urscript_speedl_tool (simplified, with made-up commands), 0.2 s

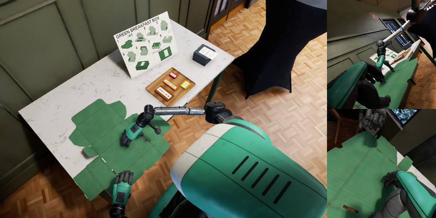R -129 1068 464, -6 100 6, -77 -1 -64, 85, tips 15 -5 124, 21 97 125, 4 94 125, -13 98 122, -28 98 105. L -128 1022 237, 9 72 69, -11 70 -71, 45, tips 15 -17 124, 21 -77 125, 4 -77 125, -12 -77 122, -28 -79 109. Base. Camera 1864, 3 85 53, 100 -3 0

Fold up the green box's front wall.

right: speedl(in_tool([0.000, 0.000, 0.000, 0.00, 0.00, 0.00]), a=5)
right: rq_move(69)
right: set_thumb([0.000, -0.016, -0.001])
right: set_index([0.000, 0.010, 0.001])
right: set_middle([0.000, 0.000, 0.000])
right: set_ring([0.000, 0.000, 0.000])
right: set_little([0.000, 0.000, 0.000])
left: speedl(in_tool([0.097, 0.131, 0.142, 0.31, -0.04, -0.05]), a=5)
left: rq_move(136)
left: set_thumb([0.000, 0.000, 0.000])
left: set_index([0.000, 0.000, 0.000])
left: set_middle([0.000, 0.000, 0.000])
left: set_ring([0.000, 0.000, 0.000])
left: set_little([0.000, 0.000, 0.000])
set_base([0.000, 0.000, 0.00])
